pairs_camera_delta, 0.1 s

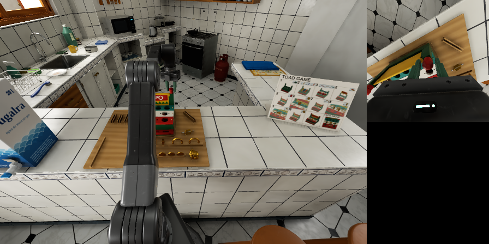R -76 -206 925, 0 75 66, 93 24 -27, 37. Base. Head -32 42. Camera 675, 0 -74 -67

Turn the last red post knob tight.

position x=+0 y=+0 z=+1 rotation rx=-0.1 ry=-9.4 rz=-7.8 grip=-37 | base forward=+0 left=+0 turn_left=+0.0
